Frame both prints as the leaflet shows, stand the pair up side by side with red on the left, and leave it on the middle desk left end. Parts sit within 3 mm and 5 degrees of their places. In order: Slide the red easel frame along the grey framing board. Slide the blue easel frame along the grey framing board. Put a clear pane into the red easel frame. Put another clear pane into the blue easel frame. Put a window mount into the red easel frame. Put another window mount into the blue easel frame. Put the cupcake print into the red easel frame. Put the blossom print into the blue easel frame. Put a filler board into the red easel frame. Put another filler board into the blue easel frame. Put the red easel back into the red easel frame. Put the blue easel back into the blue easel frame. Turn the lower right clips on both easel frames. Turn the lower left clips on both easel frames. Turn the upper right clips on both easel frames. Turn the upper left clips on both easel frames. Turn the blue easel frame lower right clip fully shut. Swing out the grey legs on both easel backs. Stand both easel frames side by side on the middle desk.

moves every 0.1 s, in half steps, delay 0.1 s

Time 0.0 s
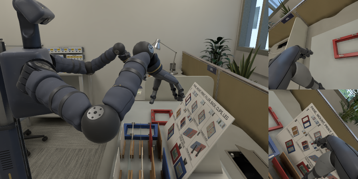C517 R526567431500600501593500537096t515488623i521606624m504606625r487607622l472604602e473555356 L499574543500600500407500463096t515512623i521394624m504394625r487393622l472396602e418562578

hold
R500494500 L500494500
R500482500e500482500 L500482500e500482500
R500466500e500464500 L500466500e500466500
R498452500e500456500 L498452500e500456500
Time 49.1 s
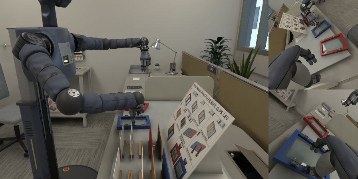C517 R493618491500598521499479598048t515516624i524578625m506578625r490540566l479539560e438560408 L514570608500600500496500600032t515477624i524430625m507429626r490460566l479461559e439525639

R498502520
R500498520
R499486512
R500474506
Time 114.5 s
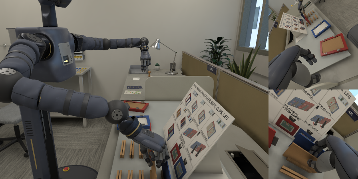C517 R510605383507600500600493496009t515535624i524559625m506559625r490540566l479539560e406536377 L514570608500600500496500600032t515477624i524430625m507429626r490460566l479461559e439525639

Rt500504500i500496500m500496500
Rt500504500i500496500m500495500
Rt500504500i500496500m500495500
Rt500501500i500499500m501500500
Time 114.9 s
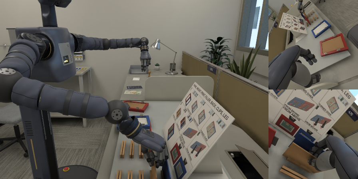C517 R510605383507600500600493496001t515539625i524555625m506555625r490540566l479539560e406536377 L514570608500600500496500600032t515477624i524430625m507429626r490460566l479461559e439525639

Rt501509497i499497499m500498498r500500499l500500499
Rt502516493i498494497m500494496r500500497l501500497
Rt502520491i497491496m499491495
R500496500r500500497
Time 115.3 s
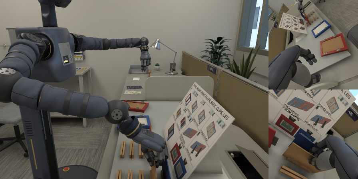C517 R510605383507600500600493496000t515540624i524554625m506554625r490540565l479539559e406536377 L514570608500600500496500600032t515477624i524430625m507429626r490460566l479461559e439525639

R500474500i498490496m499490495r500500497l501500498
R500450502t502518493l500500498
R492448521500492500500r500500497l500500498
R484460543502482498500r500500497l500500498
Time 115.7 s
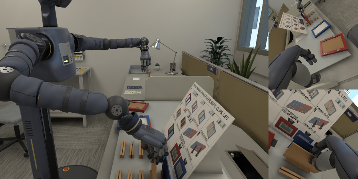C517 R510600383507600500600493496000t515541624i524554625m506554625r490540561l479539556e405534377 L514570608500600500496500600032t515477624i524430625m507429626r490460566l479461559e439525639

R471478567502472498500e479480492
R465492585502466498500i497491497r500501497l500501498
R462496593502462498500
R460498596502460500500
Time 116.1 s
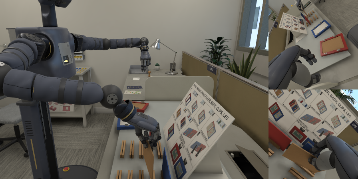C517 R505594396508600502599492514000t515541624i524553625m507554625r491540559l479540553e401531375 L514570608500600500496500600032t515477624i524430625m507429626r490460566l479461559e439525639

R460496594502460500500i498491496r499501499l500501499
R460496594504462500500
R462496593504462500500
R464496595504462498500t503519492m499491496r500501499l500501499
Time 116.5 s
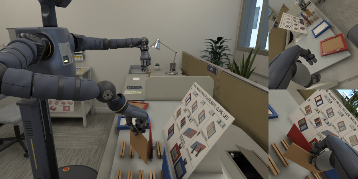C517 R496594416508600505591490541000t515541624i523553625m507554625r490541557l478541552e399530375 L514570608500600500496500600032t515477624i524430625m507429626r490460566l479461559e439525639

R468496597502462498500
R472496599502462500500
R480496600504460500500e541516513
R490496599504460500500e554518518
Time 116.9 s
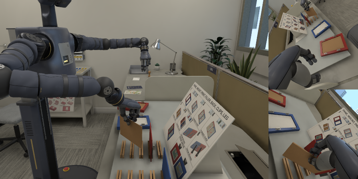C517 R489593437507599509575489565000t515541624i523554625m507554625r490542556l478542551e402533376 L514570608500600500496500600032t515477624i524430625m507429626r490460566l479461559e439525639

R500496600504462500500
R508498602502462502500
R514496601502462500500
R518494601504462500500
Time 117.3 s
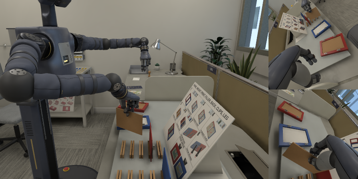C517 R488592458504599512554487583000t515541624i523554625m507553625r490542556l478542551e415538381 L514570608500600500496500600032t515477624i524430625m507429626r490460566l479461559e439525639

R518496599504462500500
R518496599502462500500e583520561
R518498599502462500500e584516569
R518500599502462502500e579518578
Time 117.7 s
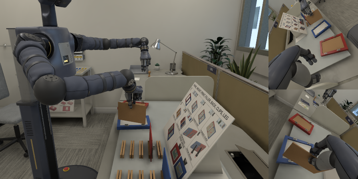C517 R492591480500599515528485595000t515541624i523554625m507553625r490542556l478542551e432544392 L514570608500600500496500600032t515477624i524430625m507429626r490460566l479461559e439525639

R514508597502464502500e569520583
R512512591502468500500e559516579
R504518572502480500500
R500520548502492500500
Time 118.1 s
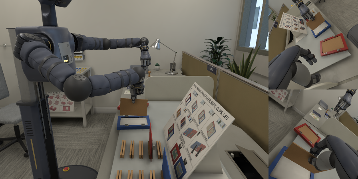C517 R495593500495599516502484599000t515541624i523554625m507553625r490542556l478542551e447548410 L514570608500600500496500600032t515477624i524430625m507429626r490460566l479461559e439525639

R498514524
hold
hold
hold
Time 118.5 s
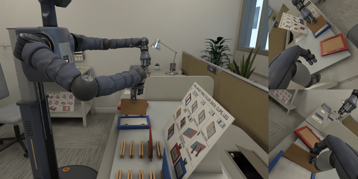C517 R494595507494598517499483599000t515541624i523554625m507553625r490542556l478542551e450550415 L514570608500600500496500600032t515477624i524430625m507429626r490460566l479461559e439525639

hold
hold
R500512496504498500500
R500522494508498499500
R500526494510498499500
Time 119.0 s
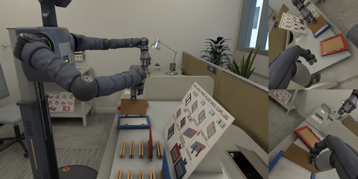C517 R494596507495598518498482598000t515541624i523554625m507553625r490542556l478542551e449551415 L514570608500600500496500600032t515477624i524430625m507429626r490460566l479461559e439525639

R500520496508500499500
R502512502504500500500
R507502507
R501502510500500496500
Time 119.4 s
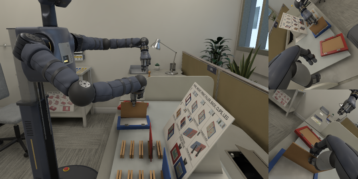C517 R495601506495597523498477597000t515541624i523554625m507553625r490542556l478542551e447555415 L514570608500600500496500600032t515477624i524430625m507429626r490460566l479461559e439525639

R493506507501500492500t501514495i499494497m499493496r500501500
R490510501501500492500t500505499i500498499m500498499r500501500
R494508498t500499500i500501500m500501500r500499500
R498506500500500498500t500498500i500502500m500502500r500499500
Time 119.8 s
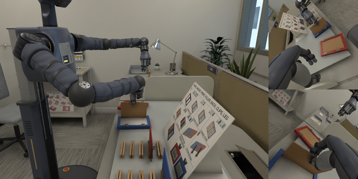C517 R494602508499597523497477597000t515540624i524554625m506554625r490543556l478542551e446555415 L514570608500600500496500600032t515477624i524430625m507429626r490460566l479461559e439525639

R500504502t500500499i499499500m500500499
R500502502t500499500i499500500m500501500
R500498498t500496500i500503500m500504500
R499494490498502500500t500487500i501512499m500512500r500500503l500498504
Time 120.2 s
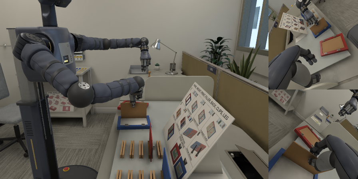C517 R494602508499597523497477597002t515539624i523555626m507555625r490542556l478542551e446556414 L514570608500600500496500600032t515477624i524430625m507429626r490460566l479461559e439525639

R501494482t500494500i501505500m500504500r500499503l500499503
R501504468498502500500t500490500i500510500m500509500r500499507l501498506
R500516454t500497500i500503500m500503500
R500530450498500500500t500492500i500508500m500509500l500500503e480500476
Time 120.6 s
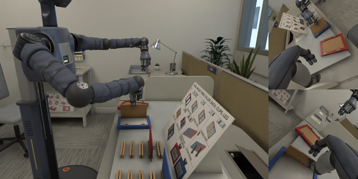C517 R494602504500598522498478598018t515530624i524564625m507563625r490541560l478540554e445555412 L514570608500600500496500600032t515477624i524430625m507429626r490460566l479461559e439525639

R500540452498500500500t500497500i500503500m500503500r500499503l500500502
R501546462t500492500i500507500m500508500r500500502l500500502
R500550470t500496500i500503500m500503500r500500502
R501544482t500493500i500507500m500507500
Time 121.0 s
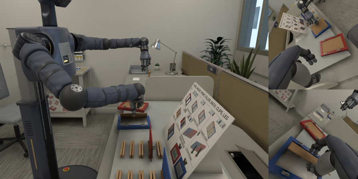C517 R494610494500598521498479598032t515523624i524570625m507570625r490540565l478540558e441557408 L514570608500600500496500600032t515477624i524430625m507429626r490460566l479461559e439525639

R499536490t500497500i500503500m500503500r500500501
R499522490t500495500i500506500m500506500
R501508490t500496500
R500502500
